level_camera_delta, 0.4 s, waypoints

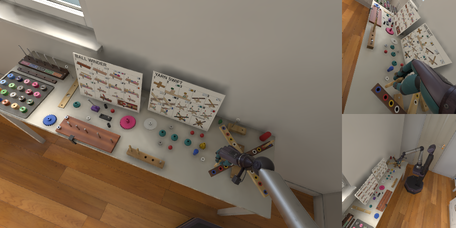R 326 857 250, 0 100 0, -64 0 77, 3, tips 17 36 125, 24 54 126, 6 53 125, -10 42 58, -22 41 53. Base. Camera 1058, 9 86 50, 100 -10 0

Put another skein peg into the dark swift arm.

R542508493500493500497t499508498i498494498m500497499r500500500l500500500 B500500500
